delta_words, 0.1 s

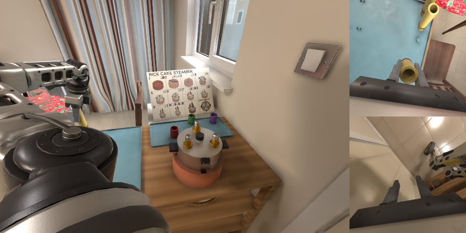R 387 298 -345, 0 100 0, -97 0 24, 44. L -423 329 514, -30 95 -6, -19 0 98, 31. Base. Head 55 33. Camera 492, 0 54 84, 100 0 0

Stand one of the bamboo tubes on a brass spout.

R right 0 L right 62 up 15 near 11 ccw 9 tipright 1 close 10 B500500500
